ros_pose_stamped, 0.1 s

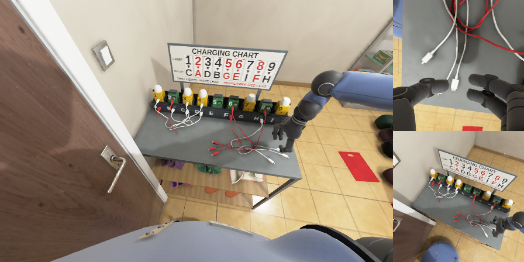R 572 -425 61, 2 1 -100, 100 -2 2, 32, tips 0 -28 159, 15 27 160, -15 26 160. Base. Camera 130 -6 712, 62 2 -79, 3 -100 -1
pose: {position: {x: 0.5724, y: -0.4254, z: 0.0615}, orientation: {x: 0.715, y: 0.699, z: 0.010, w: 0.003}}
gripper: {position: 0.0323}
thumb: {thumb_x: 0.0000, thumb_y: -0.0283, thumb_z: 0.1592}
index: {index_x: 0.0152, index_y: 0.0268, index_z: 0.1599}
middle: {middle_x: -0.0152, middle_y: 0.0262, middle_z: 0.1602}
base: {forward: 0.0000, left: 0.0000, turn_left: 0.000}

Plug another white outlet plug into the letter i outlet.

pose: {position: {x: 0.5691, y: -0.4361, z: 0.0310}, orientation: {x: 0.741, y: 0.671, z: 0.001, w: 0.001}}
gripper: {position: 0.0327}
index: {index_x: 0.0152, index_y: 0.0271, index_z: 0.1596}
middle: {middle_x: -0.0152, middle_y: 0.0266, middle_z: 0.1603}
